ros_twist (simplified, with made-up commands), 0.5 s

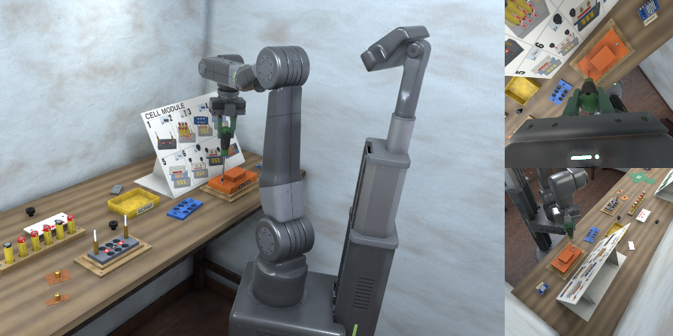R 312 -371 1039, 0 0 -100, -90 -45 0, 31. Base. Camera 15 1059 1587, 12 -90 -41, -98 -17 8

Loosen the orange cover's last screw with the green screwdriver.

twist: {linear: {x: 0.001, y: 0.000, z: 0.018}, angular: {x: -0.01, y: -0.01, z: -0.23}}
gripper: {position: 0.022}
cmd_vel: {linear: {x: 0.000, y: 0.000}, angular: {z: 0.000}}
